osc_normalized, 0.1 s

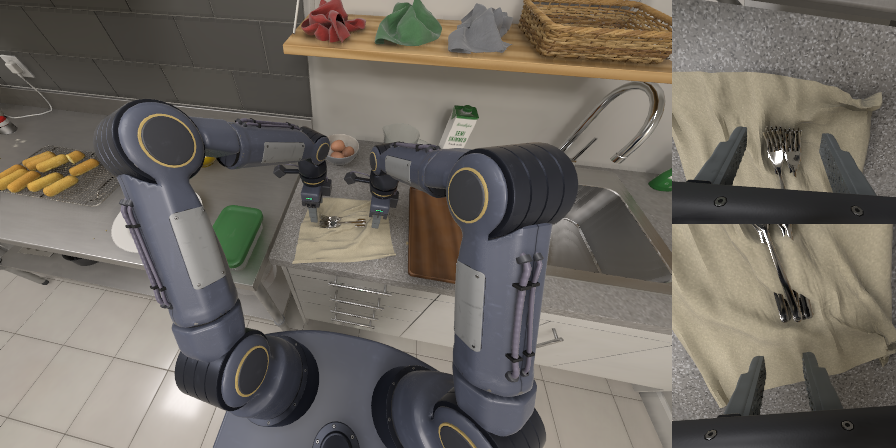R 504 -15 55, 0 0 -100, 100 1 0, 33. L 494 164 71, 0 0 -100, 100 4 0, 66. Base. Head 11 54. Camera 46 15 635, 58 12 -81, 20 -98 0

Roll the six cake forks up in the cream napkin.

[0.014, 0.009, -0.025, -0.003, 0.004, 0.000, 0.44, 0.000, -0.022, -0.021, 0.000, 0.002, 0.032, -0.17, 0.000, 0.000, 0.000, 0.000, 0.000]
